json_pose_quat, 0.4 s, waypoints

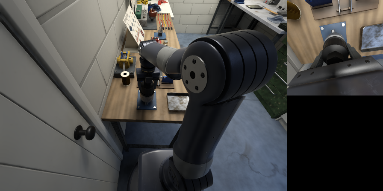R 453 131 122, 0 0 -100, 9 -100 0, 71. Base. Camera 16 154 597, 62 0 -78, 0 -100 0
{"arm": {"position": [0.453, 0.131, 0.122], "rotation": [0.001, 0.999, 0.047, -0.002], "gripper": 0.071}, "base": [0.000, 0.000, 0.000]}

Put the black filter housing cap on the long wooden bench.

{"arm": {"position": [0.452, 0.138, 0.183], "rotation": [0.001, 0.999, 0.047, -0.003], "gripper": 0.062}}
